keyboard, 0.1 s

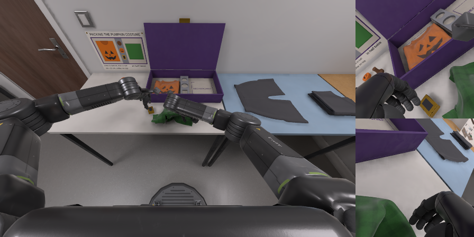R 69 590 441, 0 100 0, 94 0 34, 32, tips 15 23 124, 21 70 125, 4 70 125, -12 71 121, -27 73 109. L -171 492 475, 0 100 0, 0 0 -100, 32, tips 15 -23 124, 21 -71 125, 4 -70 125, -13 -71 122, -28 -73 109. Base. Head 0 52. Camera 1424, 0 80 61, 100 0 0

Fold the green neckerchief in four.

R> a1 f3 x1
